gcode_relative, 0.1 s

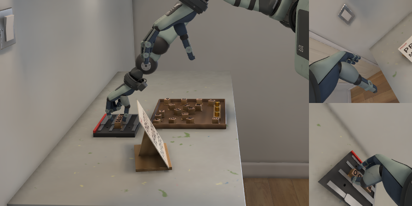R 636 -269 46, 1 0 -100, 98 -21 1, 16, tips 12 20 104, 13 60 106, 6 37 54, -8 36 47. L 521 213 328, 0 0 -100, -100 0 0, 81, tips 13 10 103, 18 -89 104, 3 -89 105, -11 -90 102. Base. Camera 642 1304 540, -8 -96 -28, -100 9 -4

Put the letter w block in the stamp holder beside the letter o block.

T1 G91 G1 X-2.9 Y0.6 Z7.3 A0.0 B-0.1 C-1.5 S23.4
T1 M100 (middle) 0.0 -0.3 1.7
